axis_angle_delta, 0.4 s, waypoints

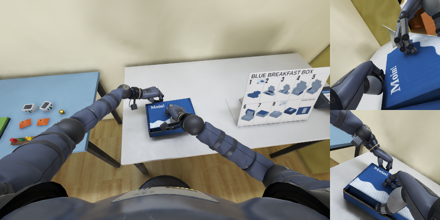R 443 -20 104, 7 23 -97, 97 22 12, 60, tips 15 10 125, 21 78 126, 4 91 125, -13 88 121, -27 90 109. L 583 26 53, 2 -43 -90, -33 85 -41, 0, tips 13 -49 121, 22 -51 126, 2 -48 124, -13 -51 122, -28 -53 109. Base. Head 0 58. Camera 117 0 725, 53 0 -85, 0 -100 0

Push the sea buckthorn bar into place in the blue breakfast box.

right position: 1.1 0.1 1.7; rotation: -0.20 0.98 0.01 10.3; gripper: 4.7; thumb: 0.0 0.9 -0.1; index: 0.0 0.3 0.0; middle: 0.0 -0.6 -0.1; ring: 0.0 -0.5 0.0; little: 0.0 -0.6 0.0
left position: -0.2 -0.2 0.0; rotation: -0.30 0.51 -0.81 0.5; thumb: 0.6 -2.4 -1.4; index: -0.2 1.9 -0.9; middle: 0.3 0.6 -0.4; little: 0.0 -0.1 0.0
base: 0.0 0.0 0.0
